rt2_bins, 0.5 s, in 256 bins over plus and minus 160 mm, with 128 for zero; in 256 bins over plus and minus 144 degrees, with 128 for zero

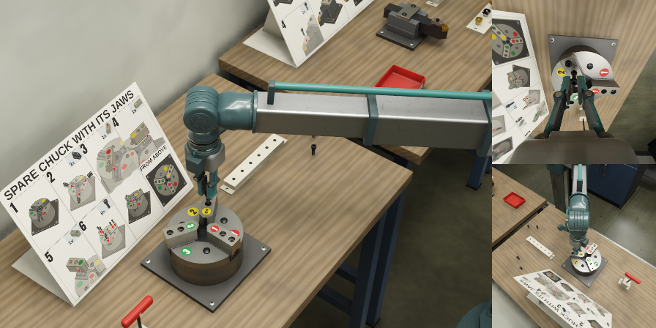R 557 -689 174, 0 1 -100, -11 99 1, 11. Base. Camera 1376 56 1390, -55 -43 -72, -61 79 -1

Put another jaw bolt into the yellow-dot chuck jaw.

0 128 128 119 128 128 128 255 128 128 128
